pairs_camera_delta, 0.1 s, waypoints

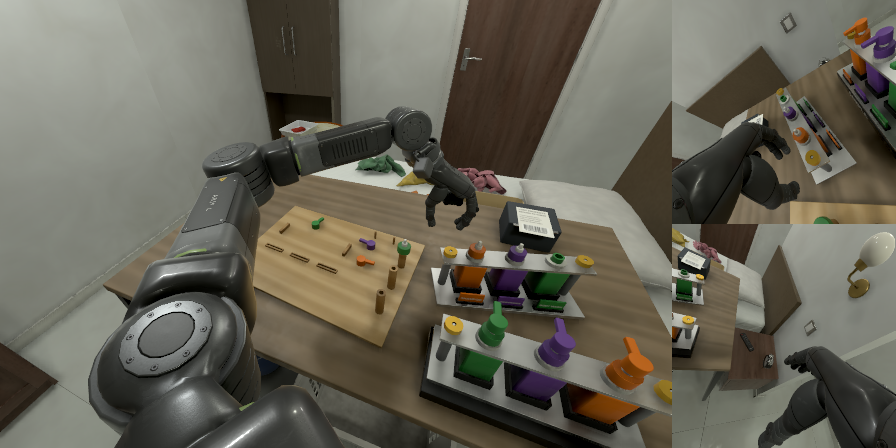R 489 242 1, 3 78 62, 81 -38 45, 96, tips 15 -12 123, 21 106 124, 4 106 125, -13 107 122, -28 104 102. L 234 -5 597, 3 78 62, -99 -3 10, 40, tips 15 -19 125, 24 -75 125, 6 -75 125, -10 -40 66, -22 -39 60. Base. Head 54 37. Camera 1396, -3 -78 -62

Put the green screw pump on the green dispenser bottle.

R: position x=+0 y=+0 z=+0 rotation rx=+0.0 ry=+0.1 rz=-0.1 thumb thumb_x=+0 thumb_y=+0 thumb_z=+0 | L: position x=-56 y=+13 z=+36 rotation rx=-0.6 ry=-9.9 rz=-7.3 grip=+1 thumb thumb_x=+0 thumb_y=+0 thumb_z=+0 index index_x=+0 index_y=+0 index_z=+0 middle middle_x=+0 middle_y=+0 middle_z=+0 ring ring_x=+0 ring_y=+0 ring_z=+0 little little_x=+1 little_y=+0 little_z=+0 | base forward=+0 left=+0 turn_left=+0.0 | head pan=-0.5 tilt=+0.0
